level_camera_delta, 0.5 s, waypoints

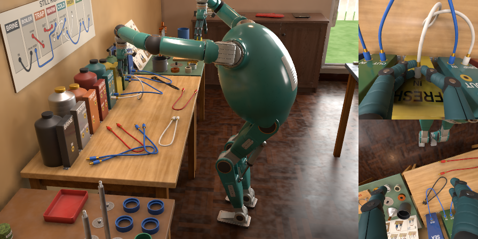R 120 520 2110, 0 100 0, -38 0 -93, 126, tips 0 -75 146, 12 74 147, -12 74 147. L -331 682 1917, -7 100 0, -13 -1 -99, 7, tips 0 13 144, 12 -10 146, -12 -13 146. Base. Camera 821, -1 45 89, 100 2 0

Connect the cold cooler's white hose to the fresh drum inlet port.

R499500500500500500500 L497498500501500502493t500479488i500516492m500517492 B500500500
